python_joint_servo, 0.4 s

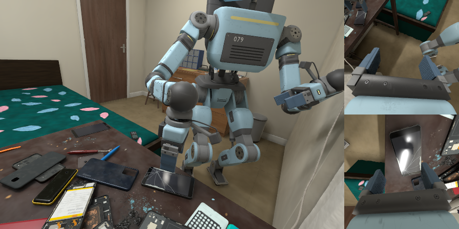R joints 33 33 -21 76 36 -96 123, 666 -459 72, 6 -4 -100, 91 -40 8, 85. L joints 28 2 -27 98 -111 96 -68, 517 -30 212, -24 -79 -57, -90 40 -17, 94. Torso joints 306. Camera 1017 -533 351, -91 15 -39, 12 99 10
right.servo_j([0.579, 0.568, -0.366, 1.327, 0.624, -1.684, 2.141])
right.gripper.move(0.085)
left.servo_j([0.482, 0.037, -0.480, 1.719, -1.933, 1.678, -1.184])
left.gripper.move(0.094)
torso.move(0.306)

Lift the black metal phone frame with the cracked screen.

right.servo_j([0.652, 0.517, -0.396, 1.182, 0.647, -1.690, 2.056])
